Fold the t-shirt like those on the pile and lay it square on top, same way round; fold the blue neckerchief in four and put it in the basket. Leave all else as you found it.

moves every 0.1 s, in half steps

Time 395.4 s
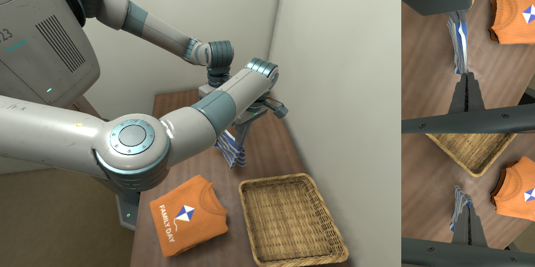C552 R518634342484598492422482440002e467555289 L499634366491598484422483440003e478601450

hold
hold
hold
hold
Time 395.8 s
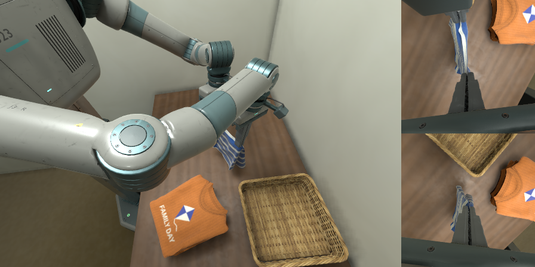C552 R518634341484598492422482440002e467555289 L499634366490598484422483440003e478601450

hold
hold
hold
hold
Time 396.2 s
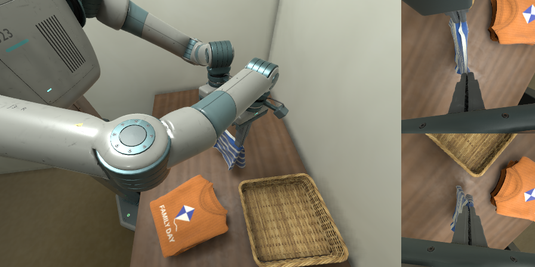C552 R518634341484598492422482440002e467555289 L499634366490598484422483440003e478601450

hold
hold
hold
hold
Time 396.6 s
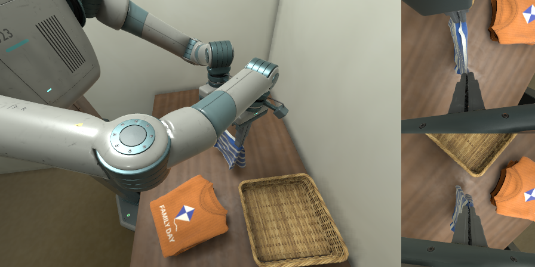C552 R518634342484598492422482440002e467555289 L499634366490598484422483440003e478601450

hold
hold
hold
hold
hold
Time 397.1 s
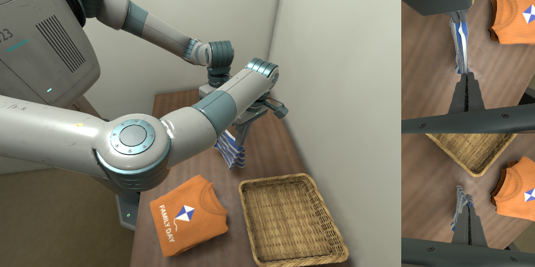C552 R518634342484598492422482440002e467555289 L499634366490598484422483440003e478601450

R502494493501502499500 L503494494501502499500e511490495
R509488489503504497500 L513488490503504497500e523478492
R517482481503506494500 L523482484503506494500e539462488
R522480474504508493500 L530478480504508493500e548450487
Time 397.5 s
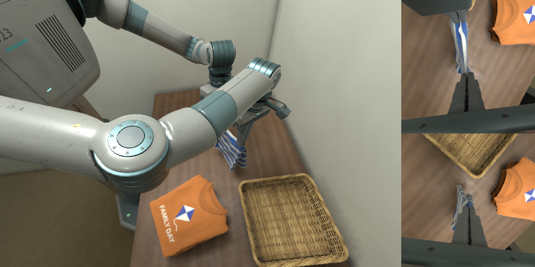C552 R520633340485599493421484441002e467554287 L501633365492599485421484441003e481598449

R528478468504510490500 L536478474506510492500e554442484
R531476463504512490500 L542476471506512492500e556438477
R536476460506512489500 L546476467506512489500e553436472
R538478459506512489500 L548476466506514489500e552436467
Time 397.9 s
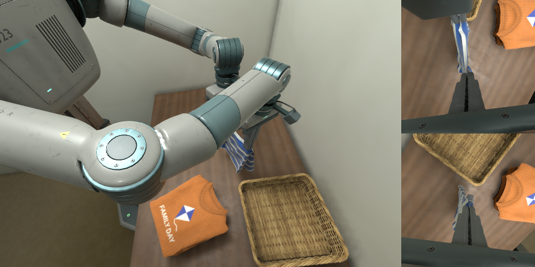C552 R525629334490599497416490446002e467552282 L509629361496599489416491446003e490587446

R539480457507512487500 L548480466506514489500e546438464
R538484456507514487500 L549484464506514489500e539452460
R538488453507514487500 L550488463506512486500
R538492453506514486500 L551490460506512486500
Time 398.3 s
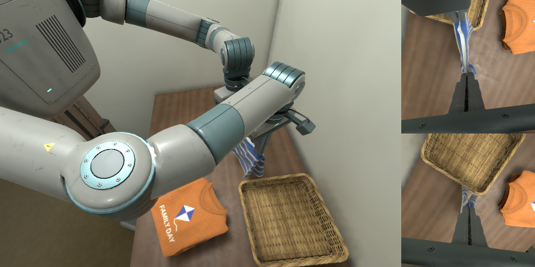C552 R533627327497600502412498453002e465551276 L518627355502600493412498453003e497578440

R540492449506514483500 L553492458507512485500
R541494447506514483500 L556492455507514485500
R544494442508514482500 L559494449508514482500
R547496439508514482500 L561494445506516480500
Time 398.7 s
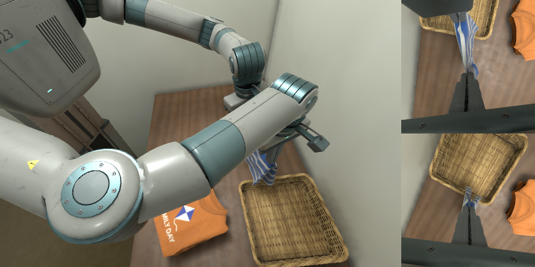C552 R540626318507600505409508460002e463551270 L528626347510599497409508460003e501575430

R547494436508514479500 L562494444508514479500
R547494436508514479500 L564494442508516479500
R547494436506516480500 L562494441506514478500
R545496438506516480500 L561494442505516479500
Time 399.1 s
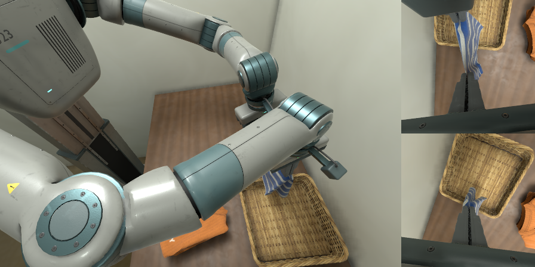C552 R549625307519598509407521469002e460552263 L539625337521598500407520469003e503571418

R545496440506514480500 L559496444505514479500
R544496442505514482500 L559496446505514482500
R541496444505512482500 L555496448505512482500
R538498447503512483500 L552496450503512483500
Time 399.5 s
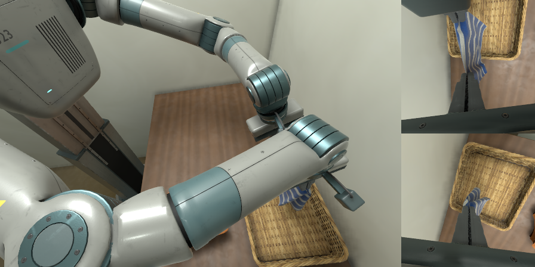C552 R557625297530595510408531478002e457553259 L550625327531595501408531478003e503568408

R535500450503512483500 L548498455503512483500
R535502453502510484500 L544502456502510484500
R534506454502510484500 L544506456502510484500
R534508454500510486500 L545510454500510486500
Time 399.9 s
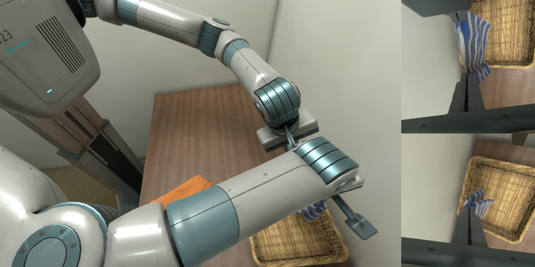C552 R564626288539592510410540484002e456555257 L558626319540592501410539484003e503566399

R532512453500510486500 L545514454500510486500
R532514453502510487500 L544516456500510486500
R529518455502510487500 L541518459500510486500
R528518460502510487500 L535518461500510486500
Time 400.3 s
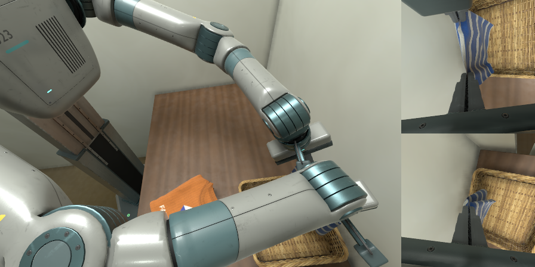C552 R569628281545589508412546489002e455557257 L565628312546589499412546489003e500565390

R524516467500508489500 L531518465500508489500
R521514469500506489500 L528516471499506490500
R515512478500506492500 L520514478500504492500
R510510482 L516510485500504494500
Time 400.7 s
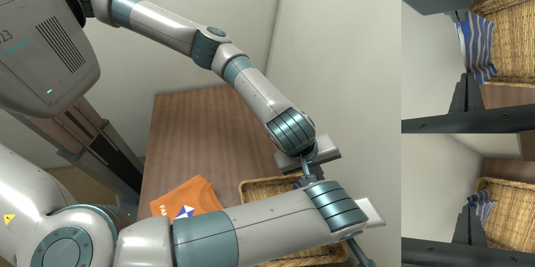C552 R574632274552585507415552494002e455560258 L572632305552585497415552494003e498565383

hold
R500500497499502499500 L501500499
L499498501499500499500
hold
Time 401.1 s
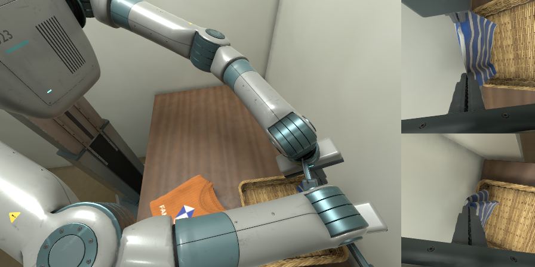C552 R575633273553585506415553495002e455560259 L573633304553585497415553495003e497565382

R496496501
hold
hold
L496498504
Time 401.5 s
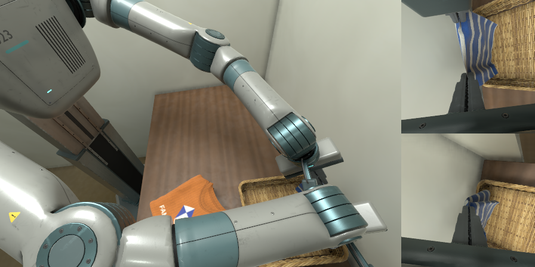C552 R575633272553585506415553495002e455560259 L573633304553585496415553494003e497565382

R496494504
hold
L496496504
hold
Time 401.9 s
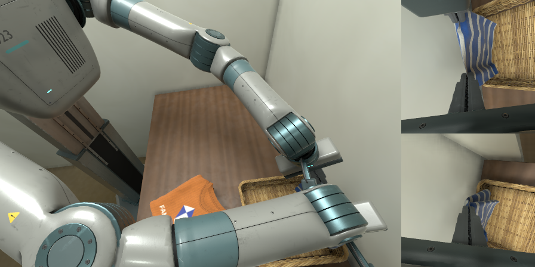C552 R575633273553585506415553495002e455560259 L573633304553585496415553494003e497566382

hold
hold
hold
hold
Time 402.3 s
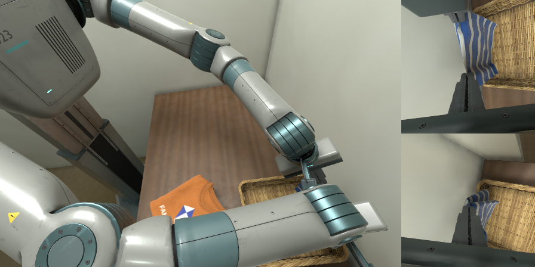C552 R575633273553585506415553495002e455560259 L573633304553585496415553494003e497566382

hold
hold
hold
hold
R497498503 L497498503
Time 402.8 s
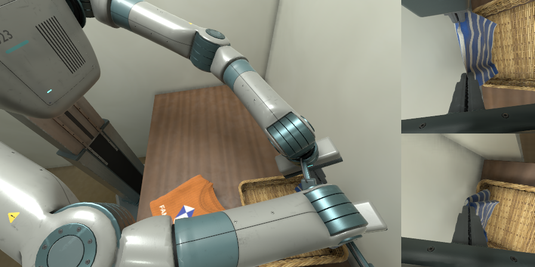C552 R575633273553585506415553495002e455560259 L573633304553585496415553494003e497566382

R498504504500500497500 L500504503500500497500
R503512506 L503512506502500496500
R504522507500500494500 L507522507502500493500
R507528507500500492500 L507530507502500493500
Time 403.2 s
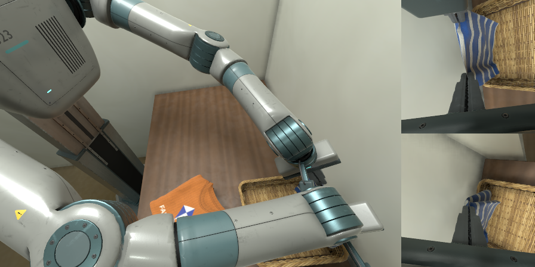C552 R576635273554584506416555495002e455562260 L574636305555583497417555495003e497567382

R504532507 L507534507499500493500
R503532506500500494500 L504532507500500494500
R498532504 L498532504
R494530503 L496532504
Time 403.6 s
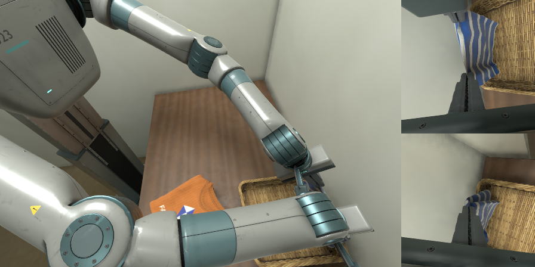C552 R577642274557582507418557495002e455565263 L575642305557582497418557495003e495570381

R491530503 L491530503
R489526503 L490526501
R484522501 L486522502
R479516501 L480518502499500501500
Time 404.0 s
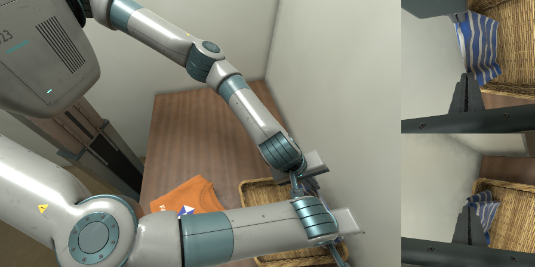C552 R576647274557582506418557495002e455568264 L573647305558582497418557495003e493573380

R473512501500500503500 L473512501498500504500
R467510501500500506500 L469510502500500506500
R463510499498500507500 L467510501498500507500
R460512499498500507500 L465512500500500508500
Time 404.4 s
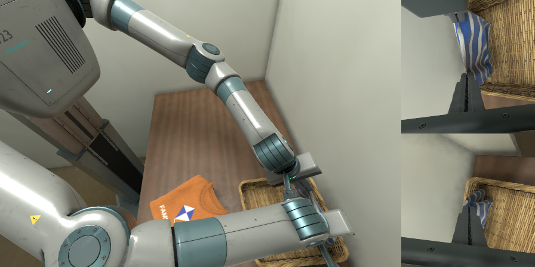C552 R571649274554584506416555495002e452570260 L569649305555584497416555494003e493575381

R459514500500500508500 L463516502500500508500
R460518499500500508500 L460520499500500508500
R459524500500500508500 L459526500500500508500
R460526499500500508500 L460526499500500508500
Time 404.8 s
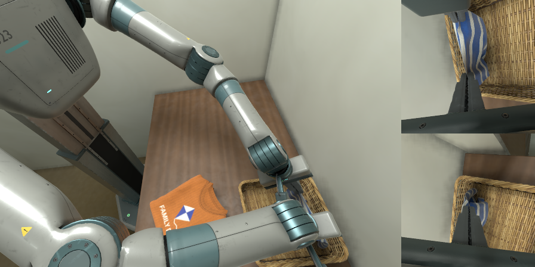C552 R564653273550586506414550495002e449571256 L562653304550586497414550494003e492577382

R465524500500500508500 L465524500500500508500
R470520501498500507500 L470520501
R480512502 L480512502498500504500
hold
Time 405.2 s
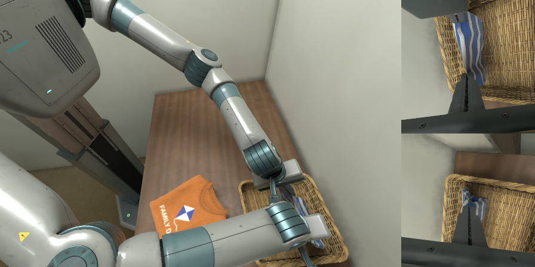C552 R560657273547588506412547494002e448572255 L558657304547588496412547494003e491579383

hold
hold
R499496501500500500500
hold
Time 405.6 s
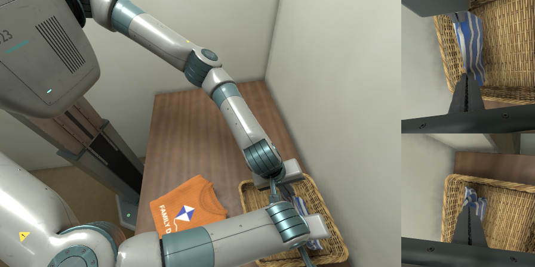C552 R560657273547588506412547494002e447572255 L558657304547588496412547494003e491580383

hold
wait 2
R489504503500500503500 L491504503501500501500
R479512501 L482512501500500503500
R469522499500500506500 L470522501500500506500
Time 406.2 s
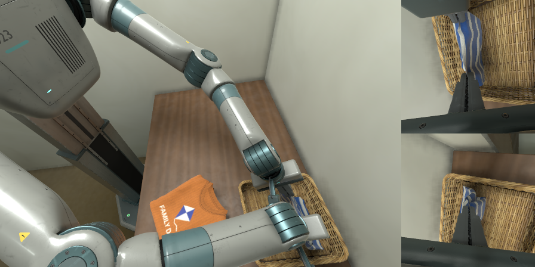C552 R559658273546589506411546494002e447573255 L556659304546589496411546494003e490580383

R463526499498500507500 L465528500498500507500
R460530499500500508500 L459532500500500508500e489510491
R459532500498500510500 L459534500500500508500
R459534500498500510500 L460532499500500508500
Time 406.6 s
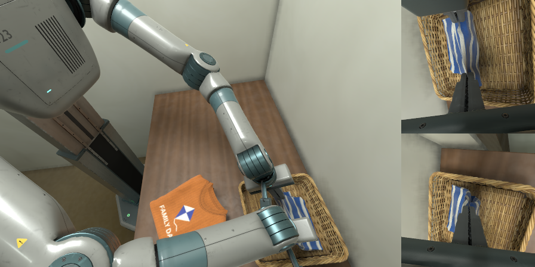C552 R552664272541591505409541494002e445575253 L550664304542591496409542494003e489582383

R459534500498500510500 L462534500498500510500
R460534499500500511500 L462534500500500511500
R460534499500500511500 L462536500500500511500
R463534499500500511500 L463534499498500510500
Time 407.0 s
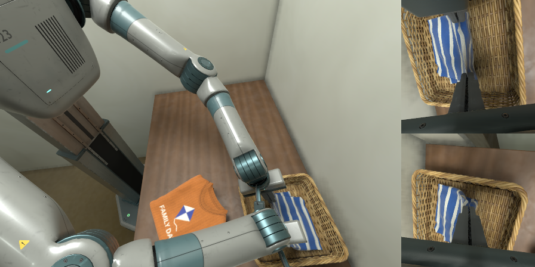C552 R546670272535593505407535494002e443577253 L544671303536593496407536494003e486585382

R465534500500500508500 L465532500498500510500
R467532501498500507500 L467530501500500508500
R470528501498500507500 L470530501500500508500
R472526499498500507500 L473528501
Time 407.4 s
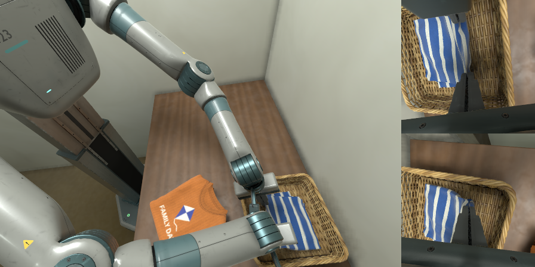C552 R541676272531595505405531493002e442580253 L539677303531595496405531494003e484588381

R475526499498500507500 L474526502500500506500
R476524501500500506500 L477524502500502506500
R480520502500500506500 L480520502
R484516501 L483518502498500504500
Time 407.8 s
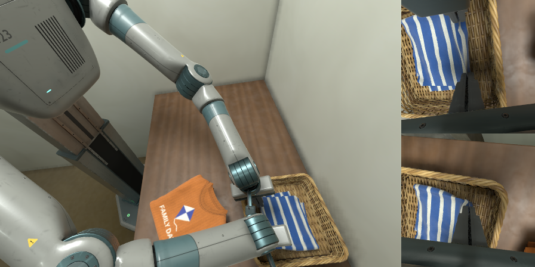C552 R537681271527596505404528493002e441582254 L535681303528596495404528494003e482590380

R487514501498502504500 L486514502498500504500
R487512501 L489512503
R490508501 L491508503500500503500
R493504501 L493504501
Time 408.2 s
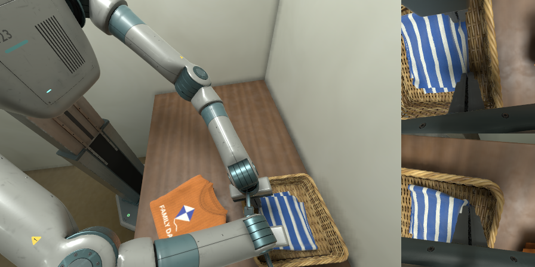C552 R536683271526596504404526494002e441583255 L534684303527596495404526494003e481591380

hold
R497498503
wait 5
R498496504
hold
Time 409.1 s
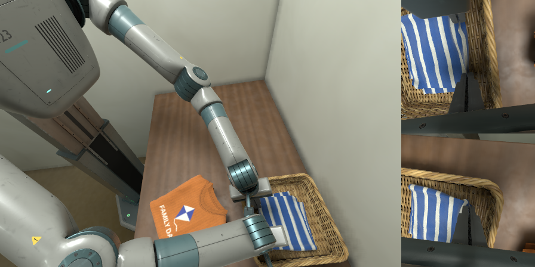C552 R535684271526596504404526494002e441583255 L533684302526596495404526494003e481591379

hold
R499498501
hold
hold
R497498503500498503500 L496498504500498503500
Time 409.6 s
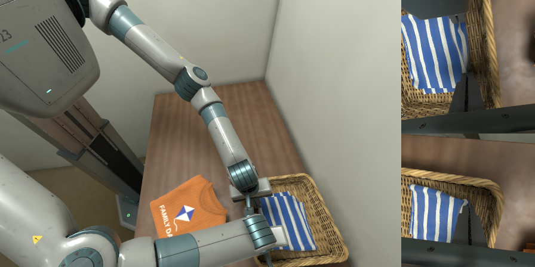C552 R536684271526596504404526494002e441583255 L533684302526596495404526494003e481591379

R497498503500496506500 L493500504500496506500
R497500503500494508500 L490500504500494508500
R497500503498494510500 L489500503498494510500
R497500503497492511500 L489502503498494510500
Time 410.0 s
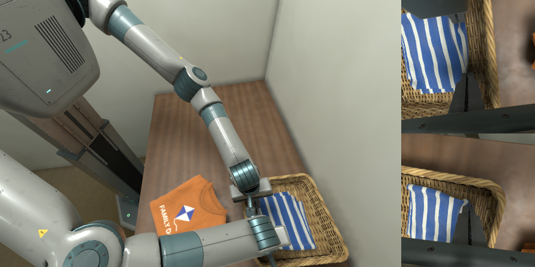C552 R535684271522597505403522491002e443582258 L532684302523597495403522491003e480591378

R496500504497492511500 L487502504498492510500
R494500503498494510500 L487502504498492510500
R494502503498494510500 L487504504498492510500
R496502501498494510500 L489504503498494510500
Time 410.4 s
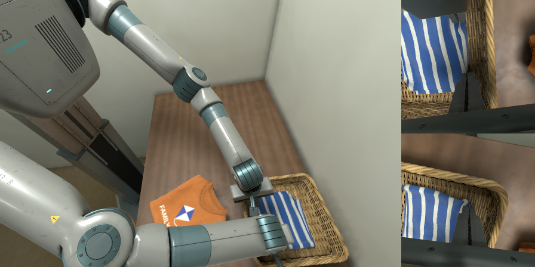C552 R535685272516599505402516487002e447582264 L531685303517598495402516486003e480590377

R496502504498494510500 L489504503498494510500
R494500503498496507500 L490502501498496510500
R494498503497496506500 L491502503498496507500
hold
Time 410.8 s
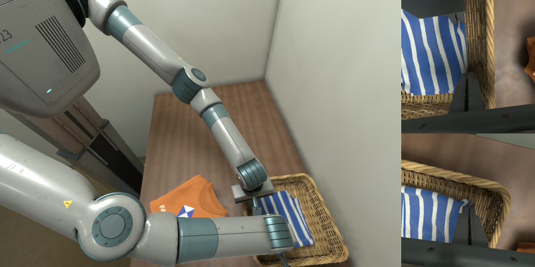C552 R535686272511599505402511484002e451581270 L530686302512599495402511484003e479590375

hold
R494496500500500500500
hold
hold
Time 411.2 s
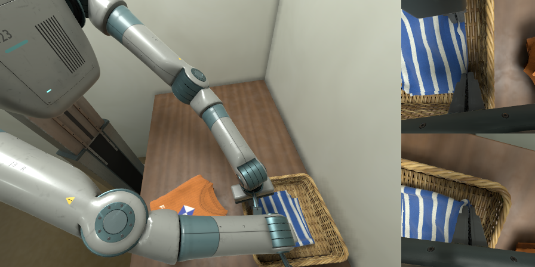C552 R535686272510599504402510483002e451581271 L529686302512599495402511483003e479590375

R494496503
R494496503500500500510 L497496503500500500510
R497494503500500500508 L497494503500500500507
R499492501500500500507 L500492503500500500507
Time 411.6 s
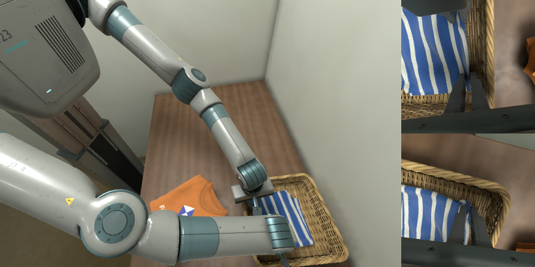C552 R535686272510599505402510483010e451581271 L529686302512599495402511483009e479590375

hold
R497490503 L500492503
L499494501
R497492503 L499494501
